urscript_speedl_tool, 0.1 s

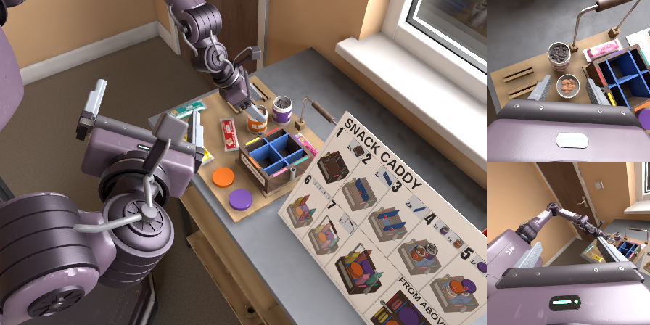R -119 387 393, -7 17 98, 90 43 -1, 110. L 40 800 812, 57 82 6, 12 0 -99, 70. Base. Camera 894, 0 79 62, 100 0 0

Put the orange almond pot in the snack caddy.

speedl(in_tool([0.000, -0.003, 0.002, 0.00, 0.00, 0.00]), a=5) # right
rq_move(0) # right
speedl(in_tool([-0.027, -0.002, 0.031, 0.00, 0.00, 0.00]), a=5) # left
rq_move(92) # left
set_base([0.000, 0.000, 0.00])
